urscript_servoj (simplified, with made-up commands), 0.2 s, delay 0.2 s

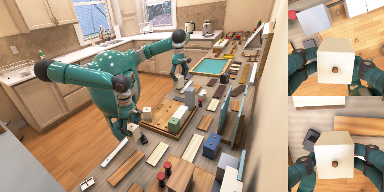R joints 120 63 -109 95 -64 72 -58, 491 -213 164, 1 0 -100, 25 -97 0, 43, tips 0 -31 146, 12 29 146, -12 29 146. L joints 99 67 -61 103 -73 103 -36, 437 200 252, 0 -1 -100, -13 -99 1, 43, tips 0 30 145, 12 -31 147, -12 -30 146. Torso joints 478. Base. Camera 966 -454 639, -70 50 -51, 64 76 -13
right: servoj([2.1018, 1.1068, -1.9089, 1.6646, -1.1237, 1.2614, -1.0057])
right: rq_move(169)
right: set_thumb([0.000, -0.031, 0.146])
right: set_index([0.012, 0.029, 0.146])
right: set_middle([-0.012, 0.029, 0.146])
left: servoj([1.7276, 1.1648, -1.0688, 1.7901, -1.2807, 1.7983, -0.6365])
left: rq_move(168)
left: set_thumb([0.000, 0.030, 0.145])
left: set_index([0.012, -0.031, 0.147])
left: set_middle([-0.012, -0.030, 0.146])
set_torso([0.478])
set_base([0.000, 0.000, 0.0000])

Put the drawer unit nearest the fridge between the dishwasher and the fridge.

right: servoj([2.1060, 1.1091, -1.9083, 1.6670, -1.1240, 1.2634, -1.0038])
right: rq_move(200)
right: set_thumb([0.000, -0.016, 0.142])
right: set_index([0.012, 0.017, 0.143])
right: set_middle([-0.012, 0.017, 0.143])
left: servoj([1.7705, 1.0596, -1.1147, 1.6159, -1.3266, 1.8010, -1.3996])
left: rq_move(198)
left: set_thumb([0.000, 0.018, 0.142])
left: set_index([0.012, -0.020, 0.145])
left: set_middle([-0.012, -0.021, 0.144])
set_torso([0.477])
set_base([0.000, 0.000, 0.0003])
